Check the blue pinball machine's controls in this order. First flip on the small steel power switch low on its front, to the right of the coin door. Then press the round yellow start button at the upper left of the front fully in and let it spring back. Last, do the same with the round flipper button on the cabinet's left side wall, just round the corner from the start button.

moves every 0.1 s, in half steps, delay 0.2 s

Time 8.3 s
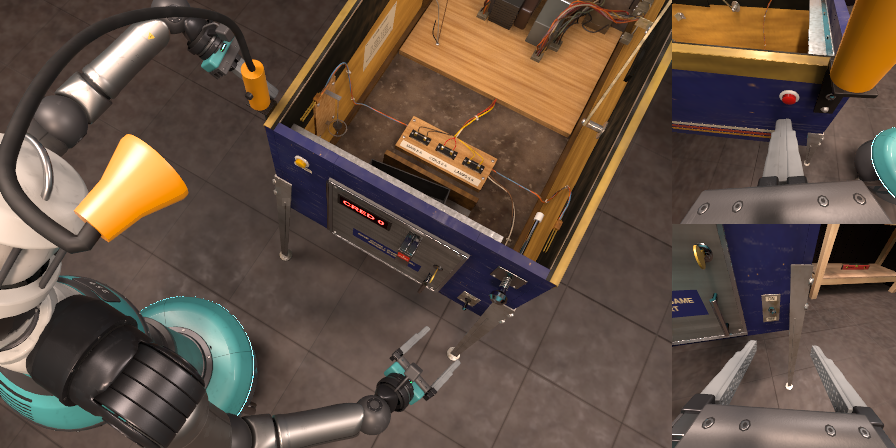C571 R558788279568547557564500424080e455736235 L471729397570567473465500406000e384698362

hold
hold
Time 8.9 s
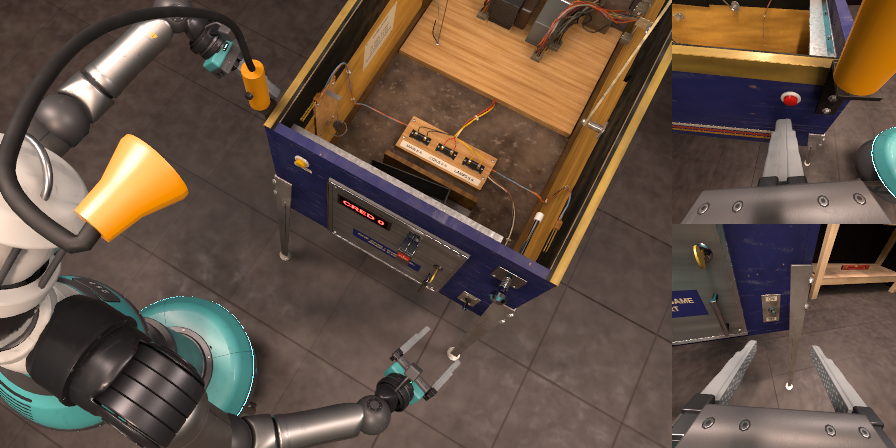C571 R558788279568547557564500424080e455736235 L472729396570567473465500407000e385698362

L525498486
L521500489
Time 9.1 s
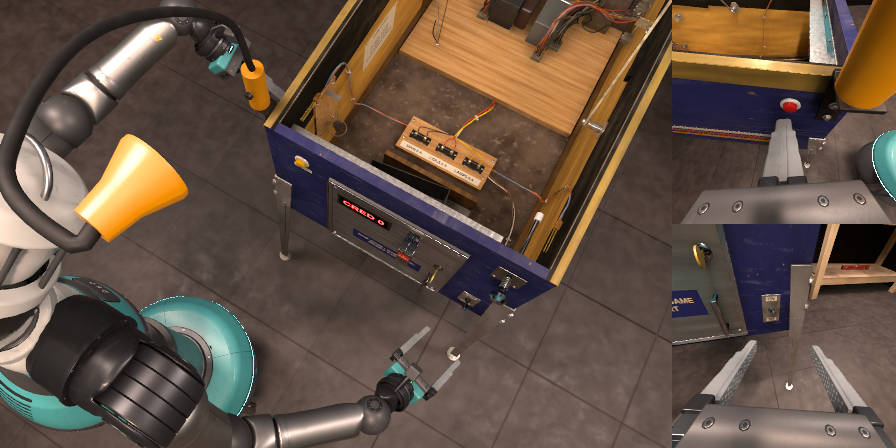C571 R558788279568547557564500424080e455736235 L475729395570567473464500407000e387698362

L517500489
L512500492
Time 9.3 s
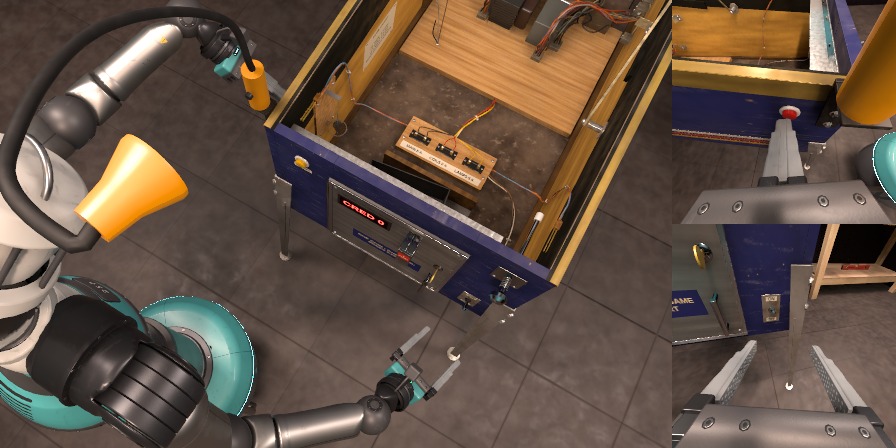C571 R558788279568547557564500424080e455736235 L478729393569567473465500406000e388698361

L508500495
hold
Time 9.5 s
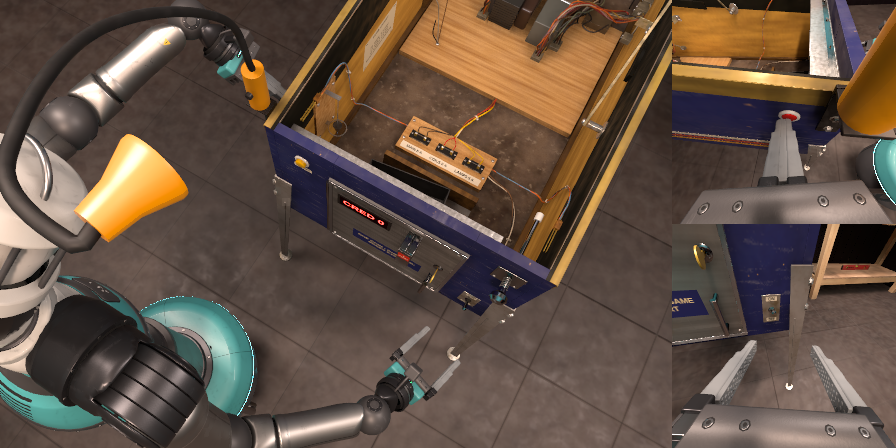C571 R558787279568547557564500424080e455736235 L479729393569567474465500406000e389698361

L508500495
hold
L505500497
L492498505
L474496515500500500540
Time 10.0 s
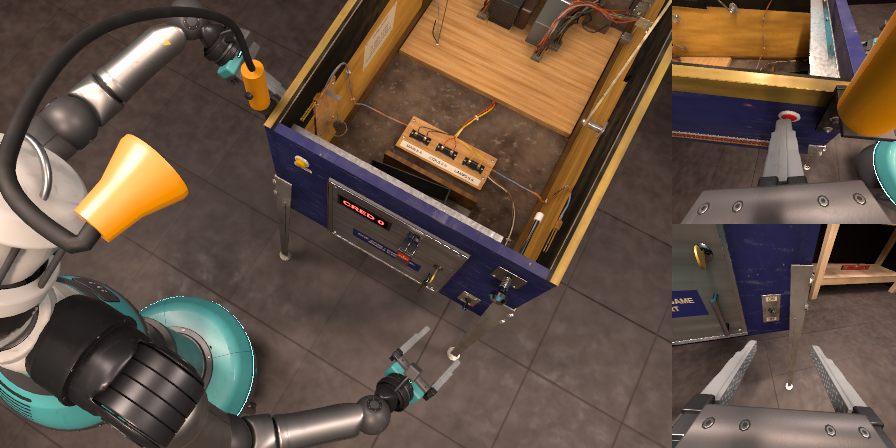C571 R558787279568547557564500424080e455736235 L479729393569567474465500406000e389698361

L451488527500500500540
L435482536500500500540
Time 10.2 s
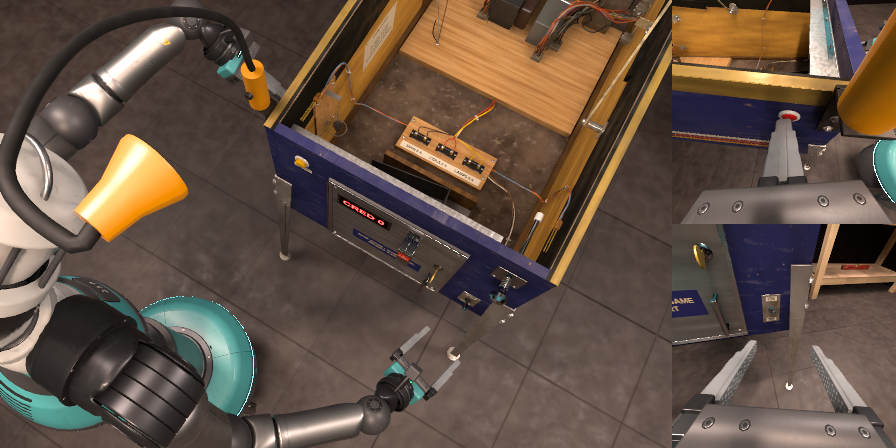C571 R558788279568547557564500424080e455736235 L478729393569567474465500406000e389698361

L425474539500500500540
L427468538500500500540
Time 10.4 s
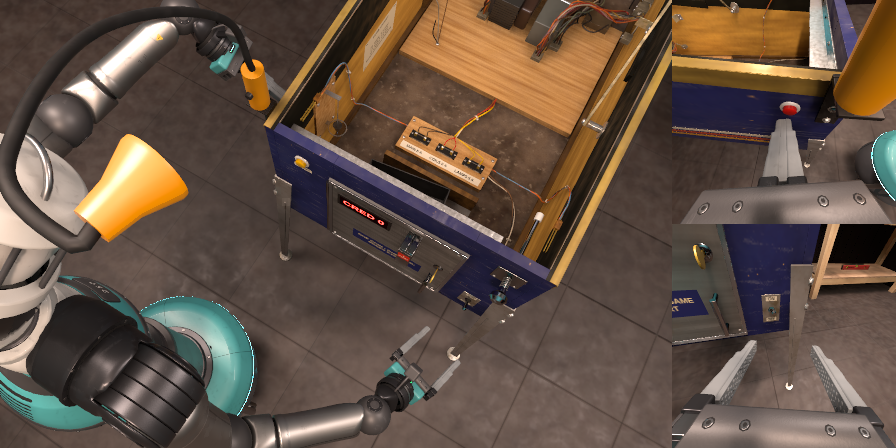C571 R558788279568547557564500424080e455736235 L473728396569567474465500406000e386697362

L434468534500500500540
L445474529500500500540
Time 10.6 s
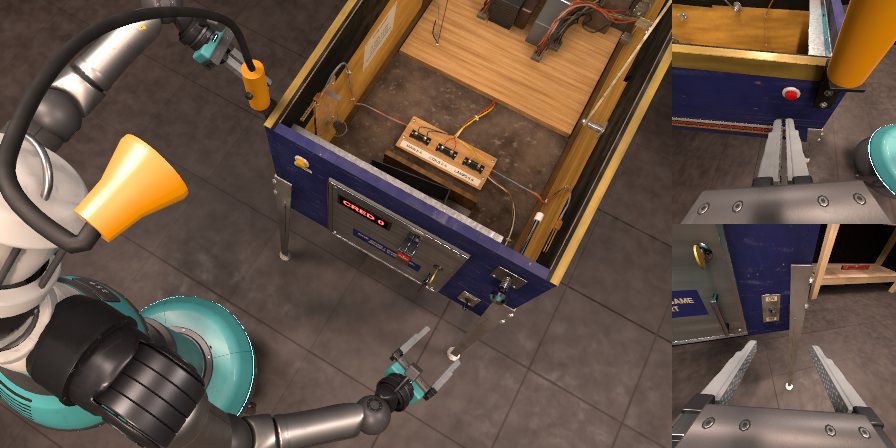C571 R558788279568547557564500424080e455736235 L465725400569567474465500406009e381696364

L459482522500500500540
L471488514500500500540
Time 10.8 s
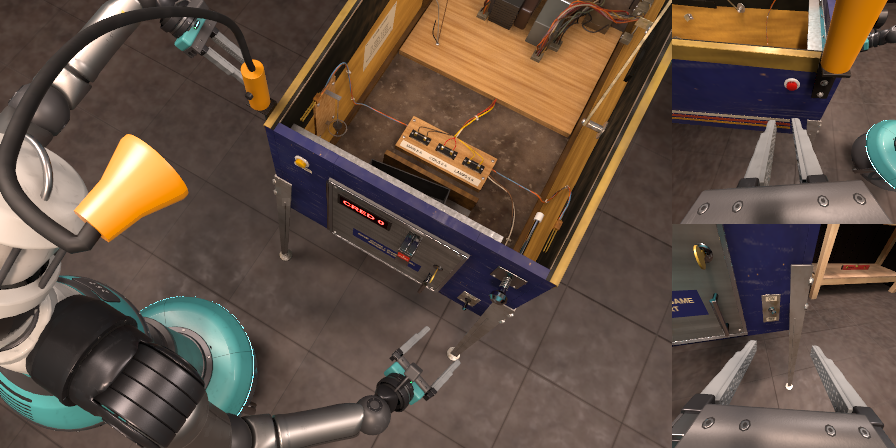C571 R558788279568547557564500424080e455736235 L458721404569567474465500406027e377694365

L487494506500500500535
hold
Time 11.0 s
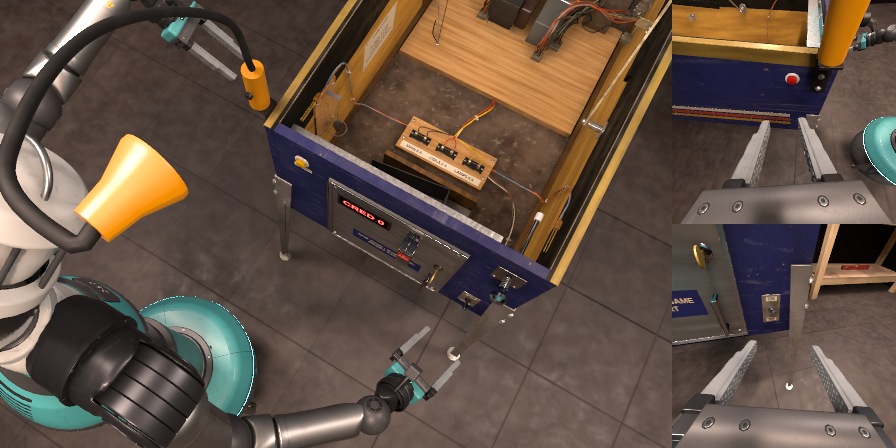C571 R558788279568547557564500424080e455736235 L453719406570567474465500406045e375692366

L500500500
hold
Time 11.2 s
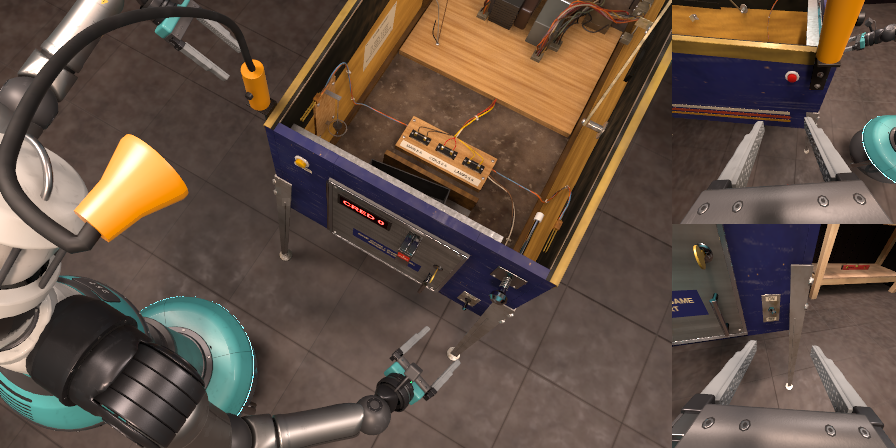C571 R558788279568547557564500424080e455736235 L452718407570567474465500406063e374692366

hold
hold
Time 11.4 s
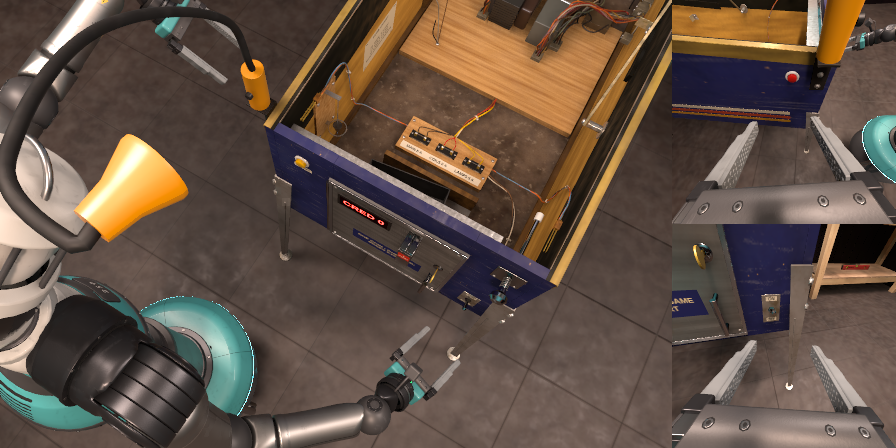C571 R558788279568547557564500424080e455736235 L452718407570567474465500406080e374692366

hold
hold
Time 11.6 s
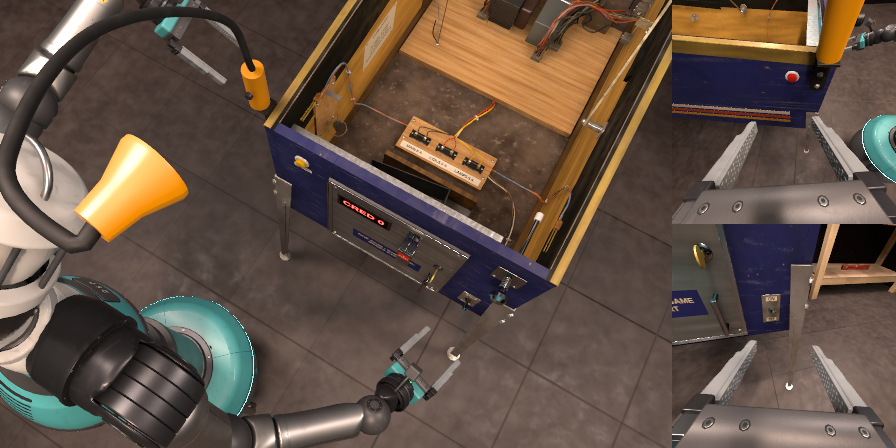C571 R558788279568547557564500424080e455736235 L451718407570567474465500406080e374692366

hold
hold
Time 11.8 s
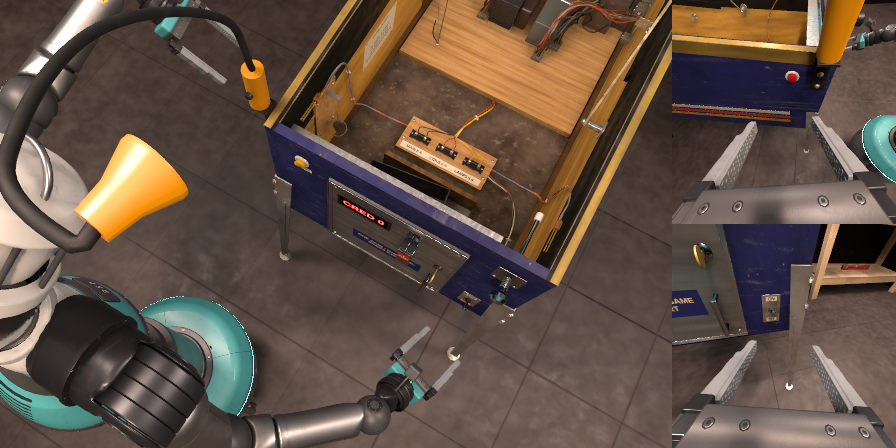C571 R558788279568547557564500424080e455736235 L451718407570567474465500406080e374692366

hold
hold
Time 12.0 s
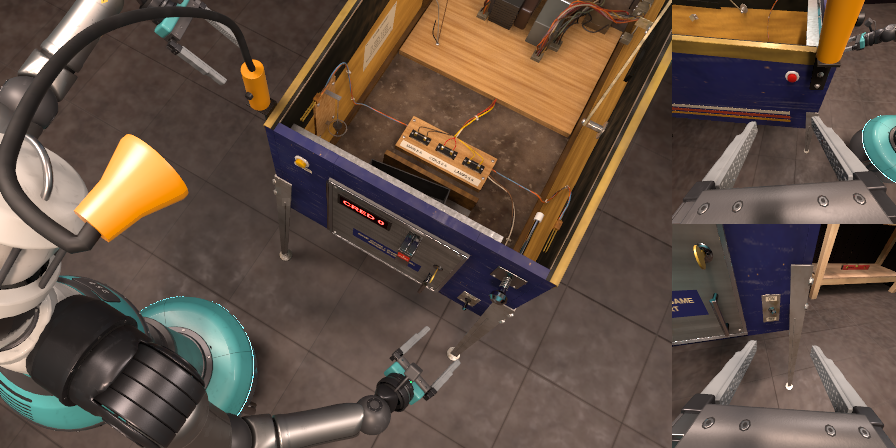C571 R558788279568547557564500424080e455736235 L451718407570567474465500406080e374692366

hold
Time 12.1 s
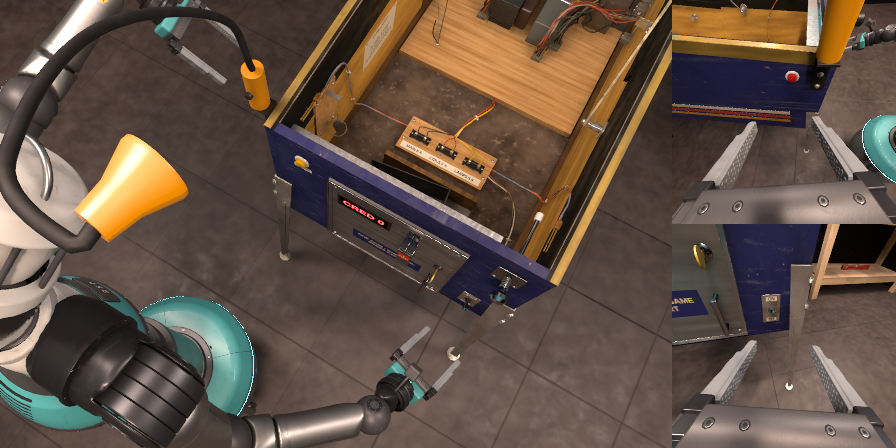C571 R558788279568547557564500424080e455736235 L451718407570567474465500406080e374692366

hold
hold
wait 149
done
